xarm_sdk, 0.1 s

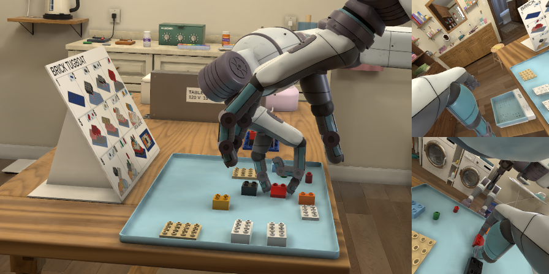R 649 80 28, -2 0 -100, -100 -8 2, 15, tips 22 33 153, 23 82 155, 9 54 93. L 582 543 215, 0 0 -100, -94 -33 0, 119, tips 22 14 152, 30 -130 154, 6 -130 154. Base. Camera 458 1436 438, 24 -94 -23, -97 -26 4
right.set_servo_cartesian([649.0, 79.9, 28.1, 178.8, 0.3, -85.6])
right.set_gripper_position(109)
right.move_thumb(21.6, 32.6, 153.3)
right.move_index(23.1, 82.3, 155.2)
right.move_middle(8.6, 54.3, 93.0)
left.set_servo_cartesian([581.8, 542.6, 215.2, 179.8, -0.1, -70.8])
left.set_gripper_position(850)
left.move_thumb(21.5, 13.6, 151.9)
left.move_index(29.9, -129.6, 153.6)
left.move_middle(5.8, -130.1, 154.5)
base.move(0.0, 0.0, 0.0)

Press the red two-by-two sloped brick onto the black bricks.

right.set_servo_cartesian([649.1, 79.9, 27.9, 178.8, 0.3, -85.6])
right.set_gripper_position(0)
right.move_thumb(22.6, 50.6, 148.3)
right.move_index(25.1, 64.4, 149.2)
right.move_middle(8.6, 53.3, 89.0)
base.move(0.0, 0.1, 0.0)
